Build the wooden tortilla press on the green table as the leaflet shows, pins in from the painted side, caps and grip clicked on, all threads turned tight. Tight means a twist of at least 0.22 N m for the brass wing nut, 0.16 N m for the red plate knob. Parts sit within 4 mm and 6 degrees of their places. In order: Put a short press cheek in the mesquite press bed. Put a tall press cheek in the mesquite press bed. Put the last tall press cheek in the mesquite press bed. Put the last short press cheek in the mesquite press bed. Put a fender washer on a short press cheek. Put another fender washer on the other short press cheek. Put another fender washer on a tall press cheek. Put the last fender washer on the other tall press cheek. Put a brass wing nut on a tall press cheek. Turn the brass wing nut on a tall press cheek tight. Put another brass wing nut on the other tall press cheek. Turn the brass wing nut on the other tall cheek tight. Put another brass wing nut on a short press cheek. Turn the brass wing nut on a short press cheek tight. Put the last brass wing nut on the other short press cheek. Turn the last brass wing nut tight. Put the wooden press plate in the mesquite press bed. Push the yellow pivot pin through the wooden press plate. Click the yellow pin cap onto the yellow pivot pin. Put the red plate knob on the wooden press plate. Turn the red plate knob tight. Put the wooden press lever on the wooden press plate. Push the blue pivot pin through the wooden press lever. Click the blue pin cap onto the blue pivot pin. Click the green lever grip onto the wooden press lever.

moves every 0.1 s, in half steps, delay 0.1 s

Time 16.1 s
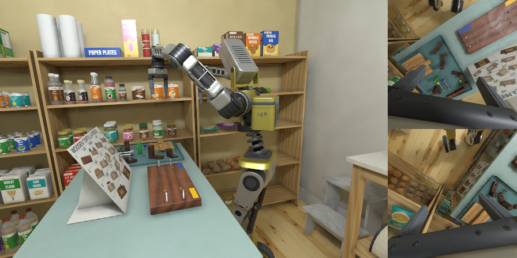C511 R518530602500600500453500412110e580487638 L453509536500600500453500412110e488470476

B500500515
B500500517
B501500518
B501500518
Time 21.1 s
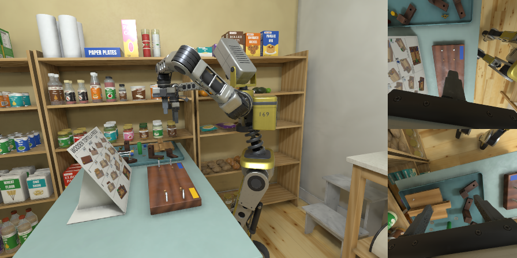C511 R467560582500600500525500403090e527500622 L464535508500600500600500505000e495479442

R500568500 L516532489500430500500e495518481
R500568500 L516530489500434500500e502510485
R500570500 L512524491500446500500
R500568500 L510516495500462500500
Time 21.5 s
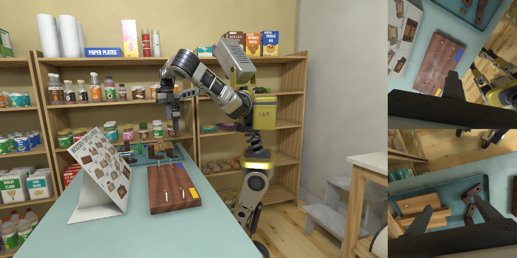C511 R467574582500600500525500403090e526507623 L468542505500600500585500553000e494482438

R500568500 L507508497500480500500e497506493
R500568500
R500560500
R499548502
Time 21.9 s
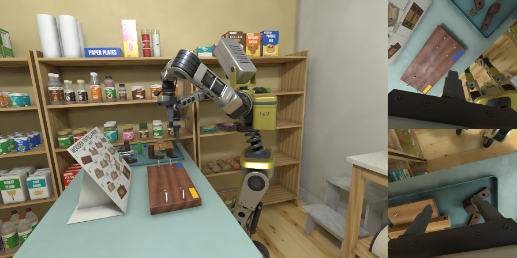C511 R467589582500600500525500403090e523514623 L469544504500600500573500568000e495483437

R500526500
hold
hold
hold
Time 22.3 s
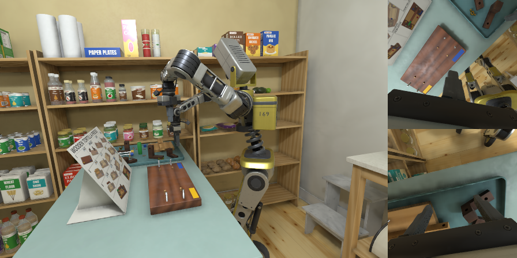C511 R467596582500600500525500403090e523517623 L469544504500600500574500568000e495483437

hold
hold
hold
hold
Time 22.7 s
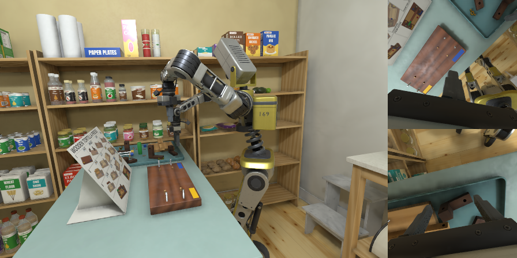C511 R467596582500600500525500403090e523517623 L469544504500600500574500567000e495483437

R497512510500500500466
R494524517
R494530522e498510499
R494530522
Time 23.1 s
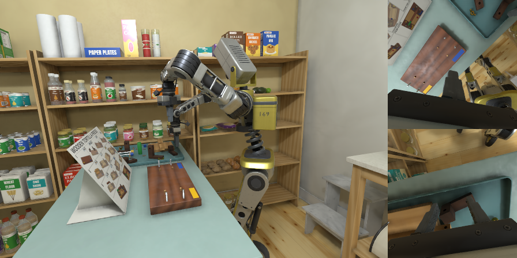C511 R467599585500600500525500403056e523519623 L469544504500600500574500567000e495483437

R495530516500500500500
R497530512
R499532506
R499532502
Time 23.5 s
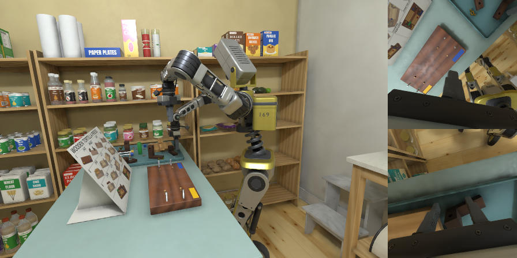C511 R466605588500600500525500403056e522522623 L469544504500600500574500567000e495484437

R503526499
R507520500
R511510502
R514504504
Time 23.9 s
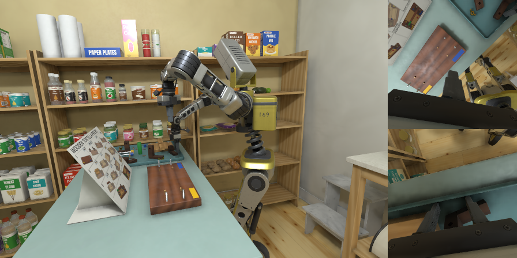C511 R467611588500600500525500403056e522525622 L469544504500600500574500567000e495484437

R520500505
R524500507
R533500508
R536500510
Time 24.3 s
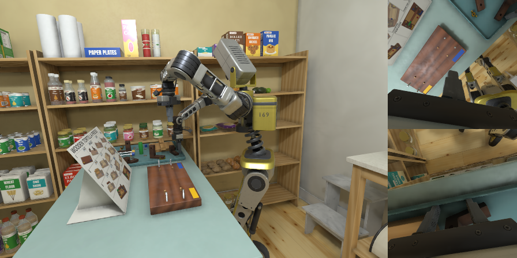C511 R470611589499600500525500403056e524524625 L469544504500600500574500567000e495484437

R536500510
R536500510
R536500510 L500500500
R536500510
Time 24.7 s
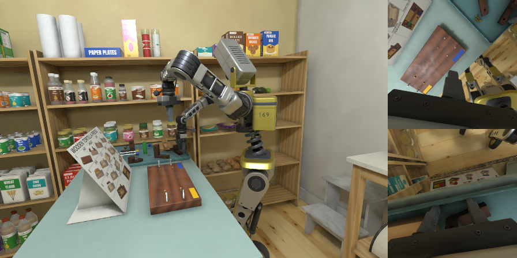C511 R477611591499600500526500403056e528523629 L469544504500600500574500567000e495484437

R536500510
R535500507
R535500507
R531500507
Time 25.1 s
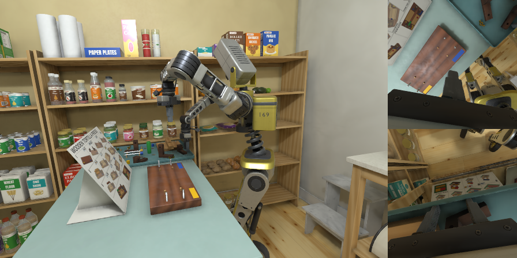C511 R484611592499600500526500403056e532522633 L469544504500600500574500567000e495484437

R522500506
R510498503
R496492500
R489480498
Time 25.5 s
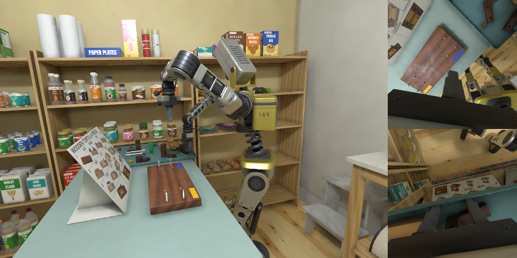C511 R487611593499600500526500403056e535521635 L469544504500600500574500567000e495484437

R488452497
R494432499e508462502
R497436498e510464503
R498452499e508476502
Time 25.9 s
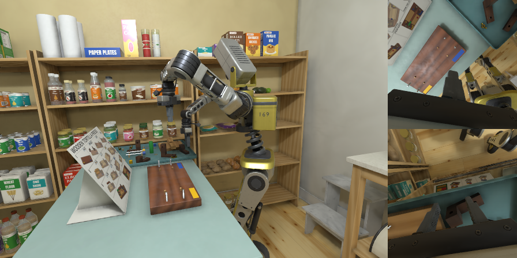C511 R485600593500600500525500403056e535517635 L469544504500600499574500567000e495483437

R500476500e504486500
hold
R500500500
R500500500
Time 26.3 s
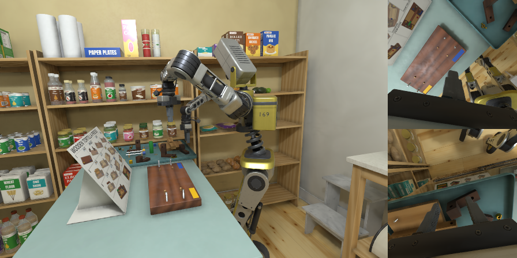C511 R485595593500600500525500403056e536513636 L469544504500600500574500567000e495484437

R500500500500504500490
R496500500500518500500
R489500498500536500500
R486500496500554500500
R483500497500566500500
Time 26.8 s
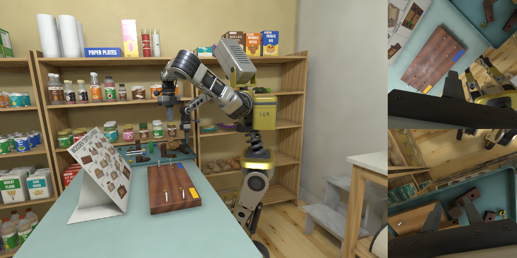C511 R484595593500600500512500401046e536513635 L469544504500600500574500567000e495483437

R483500497500570500500
R482500496500570500500e487494487
R482500496500570500500e487494487
R480500497500572500500e488496488
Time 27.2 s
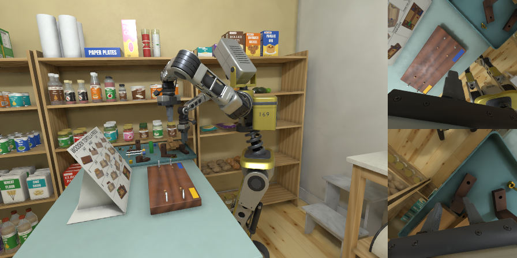C511 R480595592500600500463500407046e533513633 L469544504500600500574500567000e495483437

R483502497500570500500e488498488
R483500497500564500500e490496489
R487502499500550500500
R491506499500534500500
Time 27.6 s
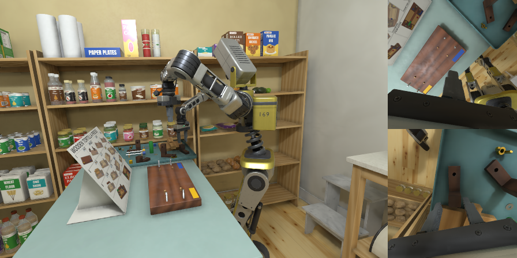C511 R476595591500600500422500437046e530512630 L469544504500600499574500567000e495483437

R496506500500516500500
hold
hold
R503516499499500502500
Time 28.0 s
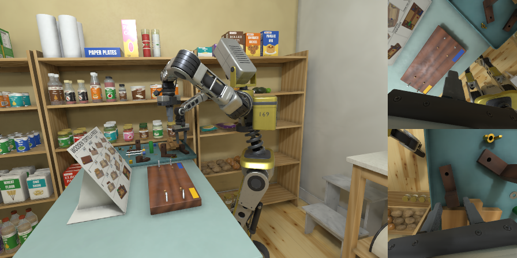C511 R475596591501600500413501450046e529513629 L469544504500600500574500567000e495483437

R503534499
R503542499
R500540500
R500536500
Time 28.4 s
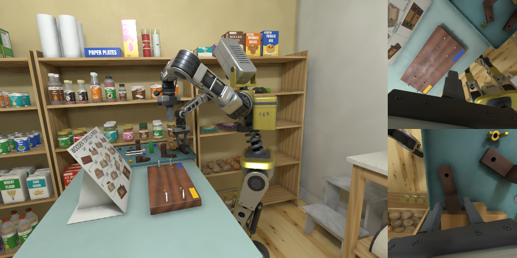C511 R475602591500600500413500450046e528516629 L469544504500600500574500567000e495483437

R499532502
R499518502
hold
hold
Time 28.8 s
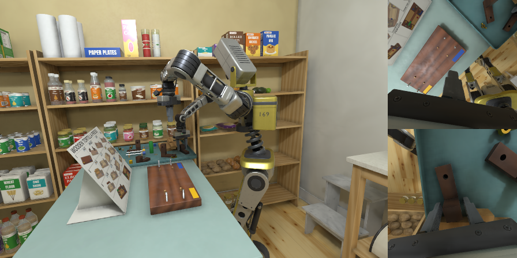C511 R475608591500600500413500450046e527519628 L469544504500600500574500567000e495483437

R500500500500500500460
R500500500500500500460
R500500500500500500460
R501500498500500500490
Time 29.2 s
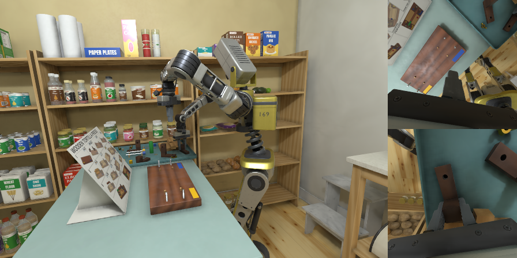C511 R475608591500600500413500450030e527519628 L469544504500600500574500567000e495483437

R500500500500500500490
R500500500500500500490
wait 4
R500468500
R500434500
R498410499e516450508
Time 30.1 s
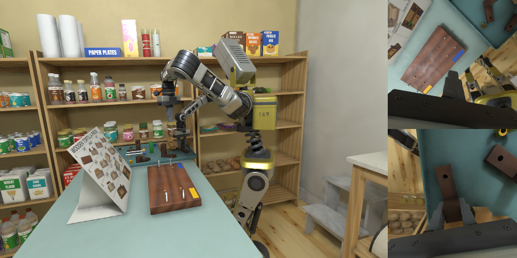C511 R475604591500600500413499450030e528518629 L469544504500600500574500567000e495483437

R500406500e515446502
R500418500e513456501
R500442500e511474502
R500472500
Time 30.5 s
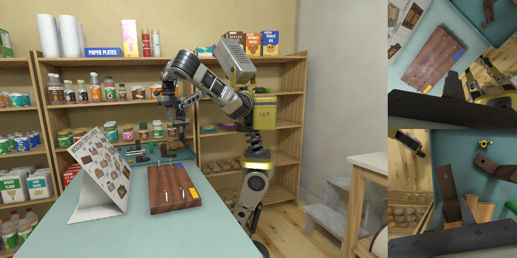C511 R475586591500600500413500450030e531508630 L469544504500600500574500567000e495483437

R500490500
hold
hold
hold
B500500504
